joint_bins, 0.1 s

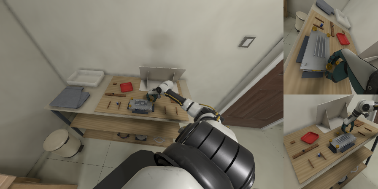R joints -2 54 93 66 -56 -22, 432 -474 79, -1 -1 -100, 94 35 -1, 31, tips 15 24 124, 23 70 126, 6 71 125, -10 42 64, -21 39 57. Torso joints 414. Base. Head -39 45. Camera 56 -57 719, 54 -44 -72, -63 -78 0

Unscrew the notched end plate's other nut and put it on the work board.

124 122 135 97 127 168 83 128 128 128 128 128 128 128 128 128 128 128 128 127 128 129 128 128 128 128 128 128
